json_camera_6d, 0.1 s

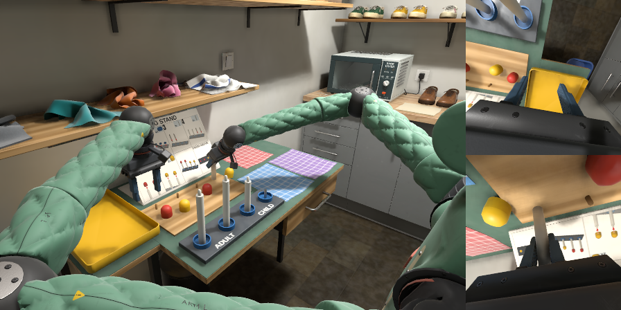R -91 39 1279, -47 52 71, -67 31 -67, 21. L -246 106 856, 0 91 42, -68 31 -67, 60. Base. Camera 645, 0 -91 -42
{"right": {"position": [-0.091, 0.039, 1.279], "rotation": [0.567, 0.798, -0.203, -0.674, 0.309, -0.671], "gripper": 0.021}, "left": {"position": [-0.246, 0.106, 0.856], "rotation": [0.736, 0.284, -0.614, -0.677, 0.314, -0.666], "gripper": 0.060}, "base": [0.000, 0.000, 0.000]}

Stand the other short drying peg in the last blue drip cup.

{"right": {"position": [-0.091, 0.035, 1.278], "rotation": [0.567, 0.799, -0.202, -0.674, 0.308, -0.671], "gripper": 0.000}, "left": {"position": [-0.247, 0.106, 0.856], "rotation": [0.736, 0.284, -0.614, -0.677, 0.314, -0.666], "gripper": 0.060}, "base": [0.000, 0.000, 0.000]}
